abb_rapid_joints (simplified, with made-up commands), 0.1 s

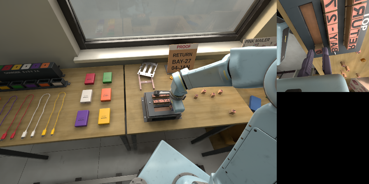R joints -31 20 16 126 -21 40 91, 336 271 93, 0 0 -100, 72 69 0, 25. Torso joints 501. Base. Camera -3 230 627, 45 35 -82, 62 -78 0
MoveAbsJ [-31.0,20.4,16.4,126.0,-20.9,40.4,90.9], v10, fine, tool0;
g_MoveTo 24.8;
Set_torso [501.1];
Set_base [0.0,0.0,0.0];

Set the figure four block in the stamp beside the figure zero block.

MoveAbsJ [-28.4,19.1,17.4,124.0,-21.2,44.3,84.7], v150, fine, tool0;
Set_base [-0.1,0.1,0.0];
